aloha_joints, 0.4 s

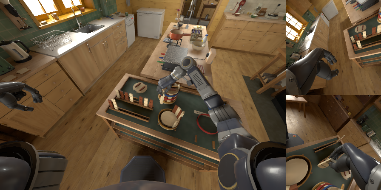R joints 31 61 -55 66 85 -96 -74, 525 -136 264, 0 0 -100, -19 98 0, 5, tips 15 37 124, 24 56 125, 7 57 125, -10 42 56, -22 42 51. L joints -85 -67 147 114 82 -112 2, 313 434 454, 0 0 -100, -100 0 0, 23, tips 15 -28 124, 24 -66 125, 6 -65 125, -10 -40 66, -21 -39 59. Torso joints 756. Base. Head 0 52. Camera 109 1 771, 62 0 -78, 0 -100 0
[-1.490, -1.163, 2.558, 1.987, 1.432, -1.962, 0.032, 0.24, 0.015, -0.028, 0.124, 0.024, -0.066, 0.125, 0.006, -0.065, 0.125, -0.010, -0.040, 0.066, -0.021, -0.039, 0.059, 0.542, 1.070, -0.967, 1.146, 1.482, -1.678, -1.292, 0.05, 0.015, 0.037, 0.124, 0.024, 0.056, 0.125, 0.007, 0.057, 0.125, -0.010, 0.042, 0.056, -0.022, 0.042, 0.051, 0.756, 0.000, 0.000, 0.000, 0.002, 0.900]

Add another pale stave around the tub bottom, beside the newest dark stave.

[-1.489, -1.161, 2.557, 1.988, 1.431, -1.962, 0.030, 0.24, 0.015, -0.028, 0.124, 0.023, -0.066, 0.126, 0.006, -0.065, 0.125, -0.010, -0.040, 0.066, -0.021, -0.039, 0.060, 0.475, 1.244, -1.064, 0.720, 1.538, -1.979, -2.067, 0.00, 0.017, 0.048, 0.120, 0.023, 0.050, 0.123, 0.006, 0.052, 0.123, -0.011, 0.042, 0.057, -0.021, 0.042, 0.051, 0.757, 0.000, 0.000, 0.000, 0.003, 0.900]
